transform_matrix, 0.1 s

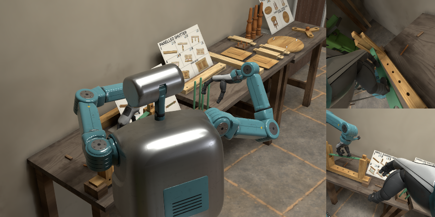R 364 -400 352, -1 47 -88, 93 33 16, 74, tips 15 2 124, 22 91 125, 4 91 126. L 446 -11 220, 13 -19 -97, 43 -87 23, 24, tips 16 -21 106, 16 -74 108, 6 -45 62. Base. Camera -1162 591 1387, 77 -37 -52, -44 -90 0
right matrix: -0.367 0.930 -0.013 0.364 0.821 0.330 0.466 -0.400 0.437 0.161 -0.885 0.352; gripper: 0.074; thumb: 0.015 0.002 0.124; index: 0.022 0.091 0.125; middle: 0.004 0.091 0.126
left matrix: 0.893 0.429 0.135 0.446 0.448 -0.874 -0.188 -0.011 0.037 0.228 -0.973 0.220; gripper: 0.024; thumb: 0.016 -0.021 0.106; index: 0.016 -0.074 0.108; middle: 0.006 -0.045 0.062
base: 0.000 0.000 0.000

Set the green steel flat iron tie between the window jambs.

right matrix: -0.367 0.930 -0.013 0.364 0.821 0.330 0.466 -0.400 0.438 0.160 -0.885 0.352
left matrix: 0.894 0.431 0.123 0.446 0.447 -0.878 -0.172 -0.011 0.034 0.209 -0.977 0.198; gripper: 0.009; thumb: 0.017 -0.031 0.103; index: 0.018 -0.064 0.104
